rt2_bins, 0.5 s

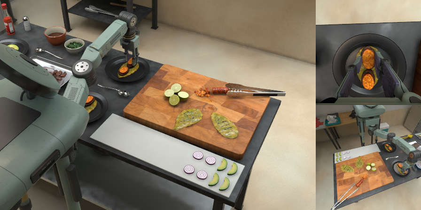R 934 118 49, 11 2 -99, -2 -100 -2, 33. Base. Camera -512 -810 1228, 67 36 -66, 48 -88 1

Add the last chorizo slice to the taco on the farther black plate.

0 128 129 123 128 128 128 186 128 128 128
